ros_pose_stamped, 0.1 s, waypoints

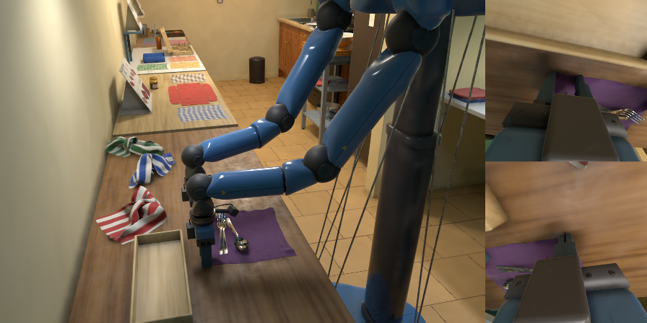R 571 -67 813, 1 0 -100, -1 -100 0, 2. L 571 137 813, 0 0 -100, 0 -100 0, 40. Base. Camera 647 1065 1540, -18 -89 -42, -98 21 -2
right_pose: {position: {x: 0.5708, y: -0.0672, z: 0.8133}, orientation: {x: -1.000, y: 0.004, z: -0.003, w: 0.001}}
right_gripper: {position: 0.0021}
left_pose: {position: {x: 0.5713, y: 0.1371, z: 0.8133}, orientation: {x: -1.000, y: 0.002, z: 0.001, w: 0.001}}
left_gripper: {position: 0.0400}
base: {forward: 0.0000, left: 0.0000, turn_left: 0.000}

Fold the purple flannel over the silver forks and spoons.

right_pose: {position: {x: 0.5702, y: -0.0685, z: 0.8110}, orientation: {x: -1.000, y: 0.000, z: -0.001, w: 0.000}}
right_gripper: {position: 0.0041}
left_pose: {position: {x: 0.5718, y: 0.1368, z: 0.8113}, orientation: {x: -1.000, y: 0.003, z: 0.000, w: 0.001}}
left_gripper: {position: 0.0360}
base: {forward: 0.0006, left: 0.0001, turn_left: 0.000}
